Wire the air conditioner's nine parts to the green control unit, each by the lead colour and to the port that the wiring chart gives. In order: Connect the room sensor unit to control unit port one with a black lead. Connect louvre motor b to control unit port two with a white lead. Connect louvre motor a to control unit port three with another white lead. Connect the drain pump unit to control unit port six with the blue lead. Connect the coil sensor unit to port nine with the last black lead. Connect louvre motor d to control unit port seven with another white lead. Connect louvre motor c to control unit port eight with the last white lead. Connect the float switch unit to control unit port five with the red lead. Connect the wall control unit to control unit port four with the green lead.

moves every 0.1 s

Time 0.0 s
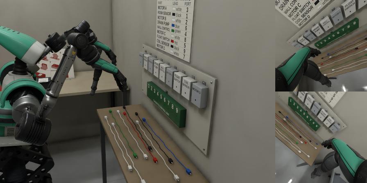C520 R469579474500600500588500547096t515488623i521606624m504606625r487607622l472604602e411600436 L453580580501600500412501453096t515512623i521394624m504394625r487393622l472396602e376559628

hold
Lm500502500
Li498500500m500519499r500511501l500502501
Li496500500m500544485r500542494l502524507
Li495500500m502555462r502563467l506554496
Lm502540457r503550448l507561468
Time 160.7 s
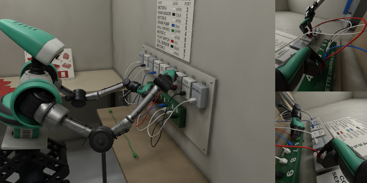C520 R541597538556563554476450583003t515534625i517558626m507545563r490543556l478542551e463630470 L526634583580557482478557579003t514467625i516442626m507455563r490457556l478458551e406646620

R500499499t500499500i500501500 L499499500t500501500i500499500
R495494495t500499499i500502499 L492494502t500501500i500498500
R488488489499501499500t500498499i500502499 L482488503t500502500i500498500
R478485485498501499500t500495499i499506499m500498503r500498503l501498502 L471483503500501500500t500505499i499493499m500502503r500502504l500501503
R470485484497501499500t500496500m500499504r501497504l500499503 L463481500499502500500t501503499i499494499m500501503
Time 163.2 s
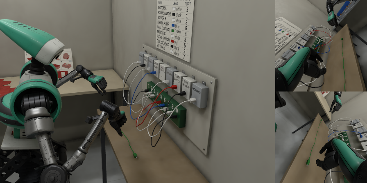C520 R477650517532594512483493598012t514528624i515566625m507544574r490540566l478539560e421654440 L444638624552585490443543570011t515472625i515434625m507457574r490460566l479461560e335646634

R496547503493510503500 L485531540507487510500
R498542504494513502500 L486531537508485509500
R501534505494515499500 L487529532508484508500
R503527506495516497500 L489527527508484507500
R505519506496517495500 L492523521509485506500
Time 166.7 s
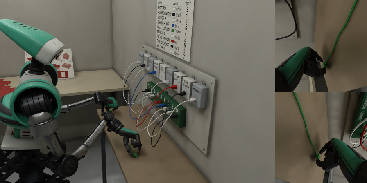C520 R495684526523570432594500533012t514528624i515566625m507544574r490540566l478539560e418669481 L451683661478570567405500469011t515472625i515434625m507457574r490460566l479461560e356665615

hold
R500502500
hold
hold
Rt501502500i500498500 L500500500t500496500i500503500
Rt501504500i501496500 Lt500494500i501505500
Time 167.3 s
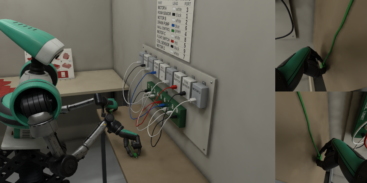C520 R495686526523570432594500533011t514528624i515566625m507544574r490540566l478539560e417669481 L451684661478570567405500469009t515470625i515435625m507457574r490460566l479461560e356665614

Ri501495500 Li501505500
Rt501504500i501495500 Lt500498500i500501500
Rt500504500i500495500 Lt501492497i501507498m500500499r500500499l500500499
Rt501503499i501494498 Lt501487496i501512496m500500497r500500497l501500497
Rt502515495i503483494m500500497r500500498l501501498 Lt501491497i501509497
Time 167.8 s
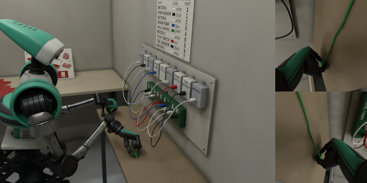C520 R496686526524570433594500533004t515533624i516560625m507544574r490540566l478539560e417669481 L451684661478570567405500469002t515465624i515439625m507457572r490460564l479461558e356665614

Rt502522492i504476490r500500497 Lt500491497i501510497m500500497r500500497l501499497
Rt503526490i505474489m500500497l501500497 Lm500500497r500500497l501499497
Rt503527489i505474488m500500497r500500497l501500497 Lt501490497i502510497m500500497r500500497
Rm500500497r500500497 Lt501489497i502511497m500500497r500500497l500500498
Rt503523491i504476490m500500497r500500497l500500498 Lm500500497r500500497l500500498
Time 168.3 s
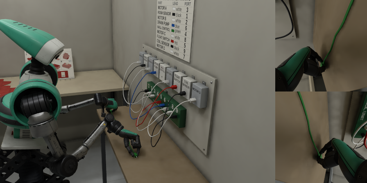C520 R495686526524570432594500533001t515535624i516559625m507544569r490540561l479540555e417669481 L451684661478570567405500469002t515465624i516440625m507456568r490460560l479460554e356665614

Rt503520492i504479491m500500497r500500497l500500498 Lm500500497l500500498
Rt503518494i503481493m500500497l500500498
Rt503515495i501484494m500500497r500501497l500501498 Lt501491497i501510497m500500497r500499498l500499499
Rt503513496i500486495m500500497l500501498 L500501500t501492497i501508497
R499497500t504520492i502480491 L499495500t502487495i502513495m500499498r499498499
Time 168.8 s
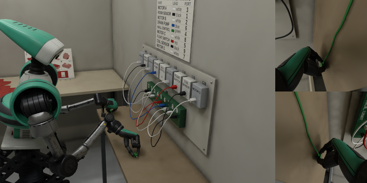C520 R495685526524570432594500533002t515535624i517559625m507544564r490541557l478541552e418669481 L451684661478570567405500469002t515465624i516440625m507456564r491459557l479459552e356665614

R498487500t505527488i504474488m500501498r500501499l500501499 L499484499t502481493i503518493l500499499
R494476499501499500500i503473487 L495474498499502500500t502480493i503519493
R488469497501498500500t505521492i501479491r500501499l500501499 L489468496496505500500i503519492r500498499
R480471495500498499500t504512496i502488496m500500499r500501499 L482471495493509501500i504520492
R474479493500497498500t503515495i500484494 L476480494490512502500t503477491i504523490
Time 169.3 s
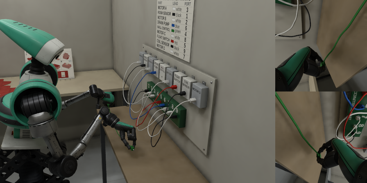C520 R491674526526571434594499535001t515535624i523559626m507545563r490542556l478542551e417669480 L447673659482574565403498476001t515464624i516440625m507455563r490457556l478458551e353664617

R471488492501496498500t504518494i496481492r499501499 L474489494488514502500t504474489i505525488
R471492493502496498500t505521492i502478491 L474493493488515502500t504474488i501527486
R473493495502496497500t505525490i505476490 L477492491489516502500t507475489
R475491500502495496500t504527488i505474488r500501500 L481491489489516502500t509474488i504527487
R477489506502494496500t503528487i505473487e482502496 L485488487489516501500
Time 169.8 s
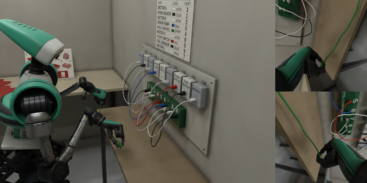C520 R477669523535571439590493543002t517535624i516559625m507545562r490543555l478542551e409670471 L435668654496585552400493504001t514464624i516441625m507455563r490457556l478458551e339659619

R480486511502494495500t502525489i505475489e482503502 L489486485489517501500i505525488
R482483516503493494500t502528488i505472487e489502503 L493483482489517501500
R484480520504491493500t501520492i504479491 L497480480489517501500
R486479524504490492500t501516494i503483494 L500478478490517501500t502473488i505526488
R487477527504490492500t501519493i503480492e511499506 L503477477490517501500
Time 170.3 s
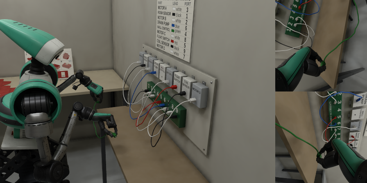C520 R468660533551569449581480555002t517535624i517559626m507545562r490543556l478542551e404671472 L433659643509593535407495535001t518464624i516441625m507455563r490457556l478458551e338656623

R488476530505490492500t502522491i503477490e514499510 L505475475490517501500
R490475532505490491500t502525489i503474488 L507473474490517500500
R492474534505489490500t503527488i504471486 L509472473490517500500
R493472535505488490500 L511471471490517500500
R495470536506486491500 L513470468491518499500
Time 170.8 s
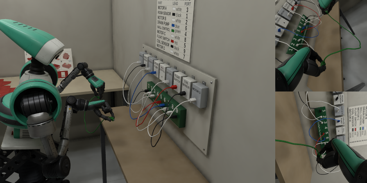C520 R463645552572562469562461568002t516535624i516559625m507545562r490543556l478542551e410670480 L438644627517598514424504565001t517464624i516440625m507455563r490457556l478458551e349653633

R498467536506485491500i506472487 L515470466492518497500
R503464534506484491500 L517471464493517496500
R508462531506483492500e524493512 L519472461494515495500t501473488
R514461525505482493500e530490508 L521475460496513492500
R520460519504481495500e545483500 L522479459498511490500
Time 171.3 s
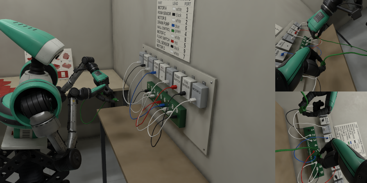C520 R467625570585553498534448578001t516536624i516559626m507545562r490543556l478542551e421667488 L447630607528596500446516582001t516464624i516440625m507455563r490457556l478458551e366648639

R526460513503480497500e561473489 L523483459500509488500
R532459507502480498500e561466481 L524487459502506486500
R537459501501480500500e547468479 L525492460504504484500
R540460496501481501500e536471479 L525495462505502483500e518508486
R542462494500481502500 L527497465505501483500
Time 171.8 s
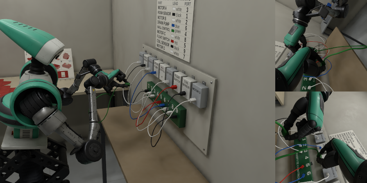C520 R485605573581552528506446584001t516535624i516559626m507545562r490543556l478542551e447652481 L461625587551586503459522588001t516464624i516440625m507455563r490457556l478458551e379649636

R545465494499481502500 L532498468505500483500
R546469495499481502500 L538500473505501483500
R545475496499481503500 L544502480504502485500
R541484499499483504500 L550504491502502488500
R535495502498486504500 L553505503501502492500
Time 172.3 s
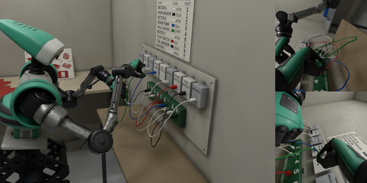C520 R506593573566557549482448584001t516535624i516559626m507545562r490543556l478542551e460636473 L483625578570571507467524591001t516464624i516440625m507455563r490457556l478458551e389651629

R529504505498489503500t502527488 L554507513500501495500e521496490
R525507506498492503500 L553508519500501496500e521494491
R523508507498494503500 L550510521e520493492
R521507508499496502500 L546512522500501498500
R517505507 L539512520
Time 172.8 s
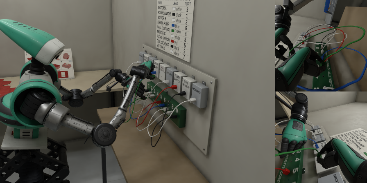C520 R518596577557562555475450583001t516536624i516559626m507545562r490543556l478542551e463630477 L507629586573569505470525592001t516464624i516440625m507455563r490457556l478458551e400647625

R514504506499499500500 L530511517
R510502504t502524490i505475489 L522508514
R508500503t500516494i503482493 L517507511
R505500502t500512496i502487495 L511504507
L505502503
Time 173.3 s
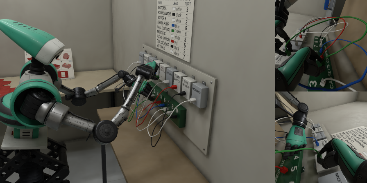C520 R523598579556562555474450583002t515535624i516559625m507545562r490543556l478542551e464628480 L518634593573568505470526592001t516464624i516440625m507455563r490457556l478458551e405644624

L501500501
Lt501474488i505527487
hold
hold
R502499500500502501500 L502501501501499499500
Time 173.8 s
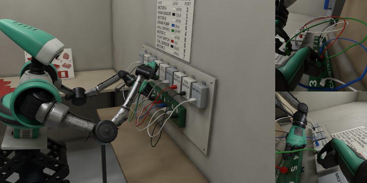C520 R523598579556562555474450583003t514535624i516559625m507545562r490543556l478542551e464628480 L518634594573568505470526592001t513464624i516440625m507455563r490457556l478458551e405644624

R503499500500504502500 L504502503501499498500
R503499501 L504501502t506474488
R503499501 L503500501
R503500501 L503499501
R503500501 L503499501
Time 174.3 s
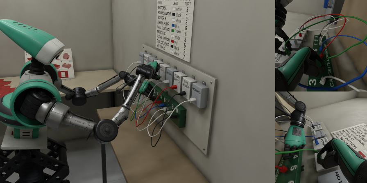C520 R525598579557563553478450584003t514535624i516559625m507545562r490543556l478542551e465628481 L520634595574567506470525592001t513464623i516440625m507455563r490457556l478458551e405644623

R503500501 L503499501
R503499501 L503500501
R504500500t502513496i502487496 L503500501500500499500
R504501500500499500500 L504500501
Rt503517494i503485494
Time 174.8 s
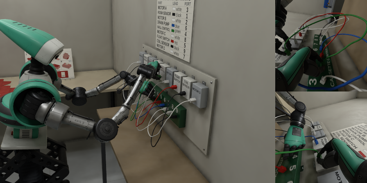C520 R526597580556563553477450583003t515534624i516559625m507545562r490543556l478542551e465627482 L521634595575566506470525592001t514464623i516440625m507455563r490457556l478458551e406644623

Rt502519493i503481493m500500501 L503501501
R503501500t503522491i504479491
Rt503525490i504477490
Rt504528487i504473487 Lt505473488i505528487
R502501501t504533484i502467482 L503500502t506468485i506531484
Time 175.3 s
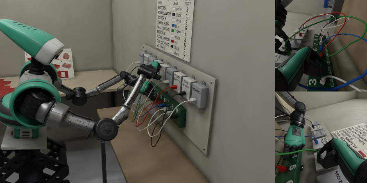C520 R526597580556563554477450583001t515536624i518559626m507545563r490543556l478542551e465627482 L521634595575566506470525592001t515464624i516440625m507455563r490457556l478458551e406644623

R504502501 L504501503500499501500t505468484i506532483
R507502500500499500500t506533483 L505501503
R508503500 L506502503500499500500
R509503500500499500500 L507503504
R509504501 L507503505
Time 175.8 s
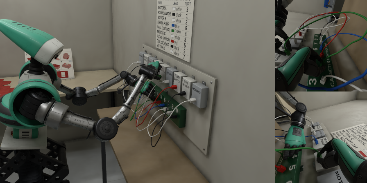C520 R527597580555563555475450583001t516536623i516559625m507545563r490543556l478542551e465626483 L522634595575566506470526592000t516463623i516440625m507455563r490457556l478458551e407643622

R509504500500499500500 L507503505501500499500
R510504500500499499500 L508503505501501499500
R510504500500499499500 L508504506500501499500
R511505500500499499500 L508503506500502499500
R511505501500500500500 L509504505500500500500
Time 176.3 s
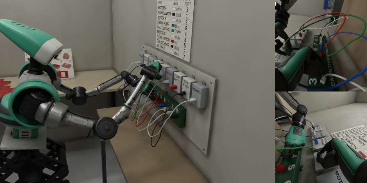C520 R527597580554561557471450581001t517536623i516559625m507545563r490543556l478542551e465626483 L522634595576565504473526593000t516463623i517440625m507455563r490457556l478458551e407643622

R510504502499503502500t503532484 L509503504500497501500
L510503504500496501500
R511505501
R511505500500501500500
L507504505
